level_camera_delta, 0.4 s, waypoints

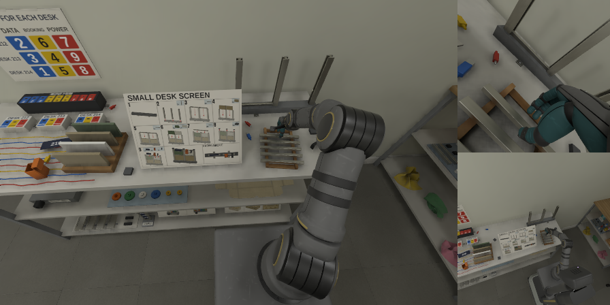R 230 650 587, 0 100 0, 6 0 100, 25, tips 12 21 105, 18 58 106, 3 58 105. Base. Camera 694, 0 81 59, 100 0 0

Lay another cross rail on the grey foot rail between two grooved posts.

R500518500500500500500t500500500i500500500m500500500
